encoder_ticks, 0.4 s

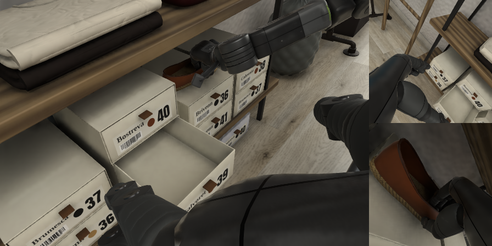R joints 35 25 -28 71 146 79 -99, 547 -446 230, -4 -48 -88, 57 -73 37, 6, tips 15 33 123, 20 53 125, 5 56 125, -13 63 121, -28 52 109. L joints 43 15 4 115 44 -89 56, 590 162 548, 9 -81 -58, -94 -27 23, 96, tips 15 12 123, 21 -106 124, 4 -106 125, -13 -107 122, -28 -104 102. Torso joints 74. Camera 613 249 654, 0 -74 -67, -100 5 -6
2450,2328,1733,2852,3708,2944,924,6,15,33,123,20,53,125,5,56,125,-13,63,121,-28,52,109,2537,2217,2095,3357,2550,1034,2684,96,15,12,123,21,-106,124,4,-106,125,-13,-107,122,-28,-104,102,74

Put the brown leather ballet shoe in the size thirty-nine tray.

2449,2328,1733,2857,3707,2947,923,0,17,50,118,20,43,121,5,50,122,-13,61,121,-27,52,109,2536,2217,2095,3357,2550,1034,2683,96,15,12,123,21,-106,124,4,-106,125,-13,-107,122,-28,-104,102,74
